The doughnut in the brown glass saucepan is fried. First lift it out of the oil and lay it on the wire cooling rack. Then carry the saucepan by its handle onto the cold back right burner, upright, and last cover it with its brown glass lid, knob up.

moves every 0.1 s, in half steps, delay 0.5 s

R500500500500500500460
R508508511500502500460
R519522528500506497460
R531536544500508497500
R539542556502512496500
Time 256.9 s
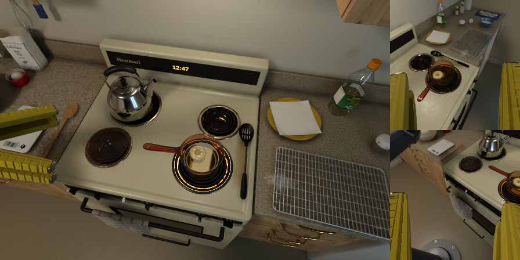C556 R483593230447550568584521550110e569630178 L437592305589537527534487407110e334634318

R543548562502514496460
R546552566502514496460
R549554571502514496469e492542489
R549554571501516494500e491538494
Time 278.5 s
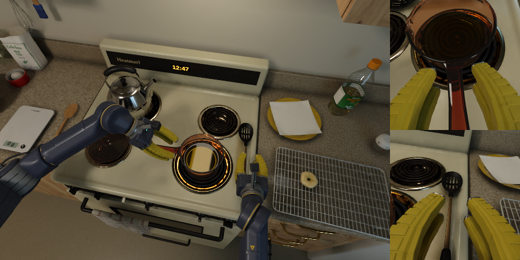C556 R551681336514535593599499485029e533680198 L481683350571570490487500401047e366664315

R509472423487490502537 L502514499
R508480441490492502500 L502510499
R505488462494494502500
R500494483 L501502502
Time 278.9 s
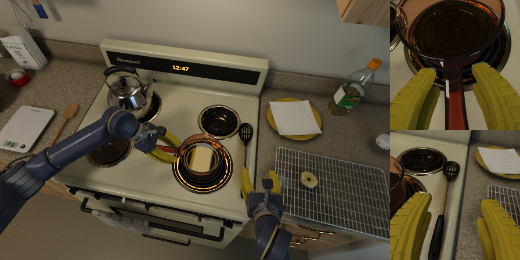C556 R554673317508543590600499491072e547676183 L483689350569572491487500401047e368666314

R501498494
R500500500 L500500500
L500500500500500500460
L500500500500500500460
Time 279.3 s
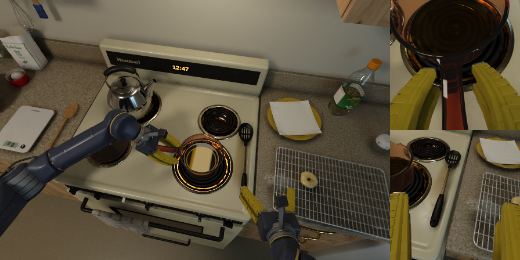C556 R555668304503549587600500496110e555671172 L483692349569572491487500401047e369668313

L500500500500500500460
hold
L500500500500500500460
L500500500500500500467
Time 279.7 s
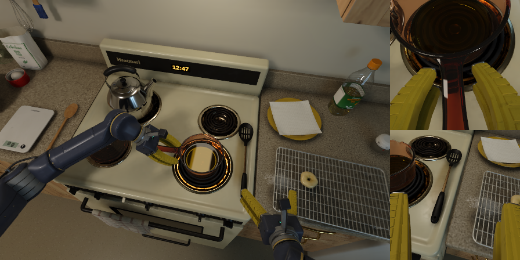C556 R555668303503550587600500497110e556670172 L483692349569572491487500401047e369668313

hold
hold
hold
hold
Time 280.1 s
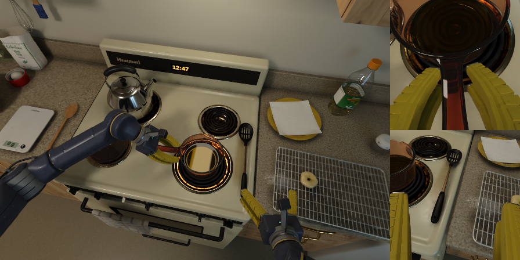C556 R555668303503550587600500497110e556670172 L483692349569572491487500401020e369668313

hold
L500490500
L500482500
L500476500
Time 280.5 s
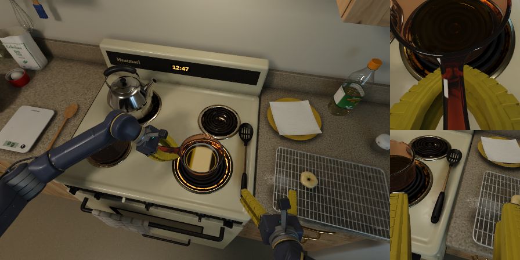C556 R555668303502550587600500497110e556670172 L483692349569572491487500401000e369668313

L500474500
L498470501500500493500
L497474500499500491500
L497480500
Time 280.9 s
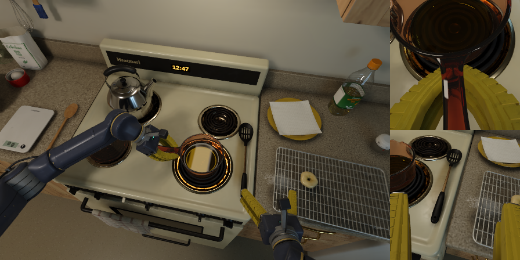C556 R555668303503550587600500497110e556670172 L483691349568573491487500401000e369666314

L500488500
hold
L499494498500500493500
hold
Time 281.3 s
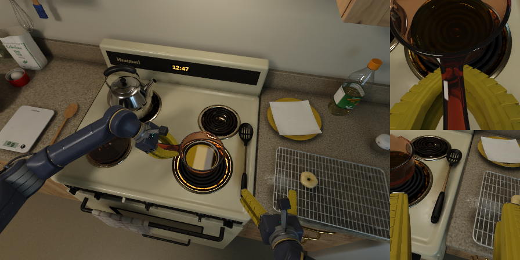C556 R555668303502550587600500497110e556670172 L483687349568573491487500401000e369664315

hold
hold
hold
L508496511499494496500
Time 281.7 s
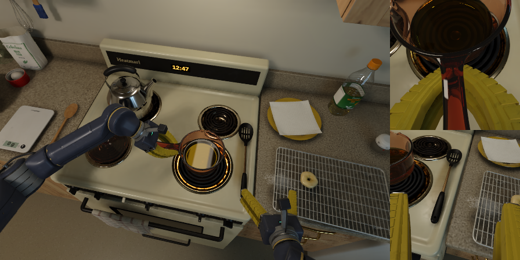C556 R555668303502550587600500497110e556670172 L483686349569572491487500401000e369664315

L516496523499488496500
L523494533498484494500
L525496536500482493500
L529496541500478493500
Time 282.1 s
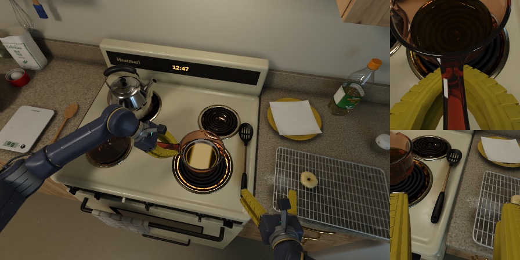C556 R555668303502550587600500497110e556670172 L483686349569572491487500401000e369664315

L531494544501476494500e539504497
L531494544501478494500e544502496
L530494543501478494500e542502497
L528494544501476494500e541500496
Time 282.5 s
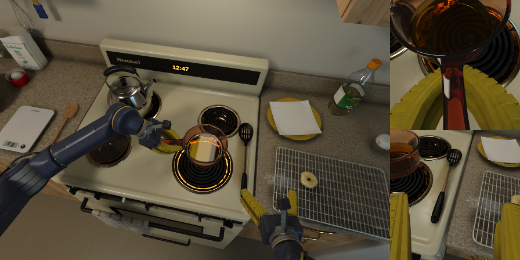C556 R555668303503550587600500497110e556670172 L488686356570572499499500400000e374664315

L531494544501476492500e544498496
L531496544503478493500e545498495
L530494543503478493500e545496495
L527494539503478493500e544494494
